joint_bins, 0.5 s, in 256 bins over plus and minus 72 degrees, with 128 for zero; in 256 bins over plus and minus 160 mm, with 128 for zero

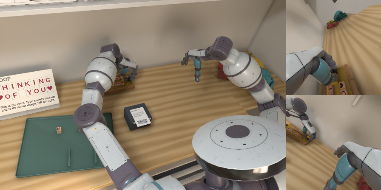R joints 107 55 -40 117 -116 101 -135, 720 -282 245, 0 0 -100, 100 0 0, 119, tips 21 -14 152, 30 130 154, 6 130 155. L joints 118 16 -73 50 103 -71 -52, 953 -23 49, 1 -2 -100, -15 99 -2, 15, tips 22 -40 153, 34 -75 155, 9 -76 154. Torso joints 277. Base. Camera -13 418 1018, 60 -35 -72, -39 -91 12

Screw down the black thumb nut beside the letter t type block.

128 128 128 128 128 128 128 255 128 128 128 128 128 128 128 128 128 128 133 125 138 125 137 143 41 129 133 129 128 124 129 128 123 129 128 128 128 128
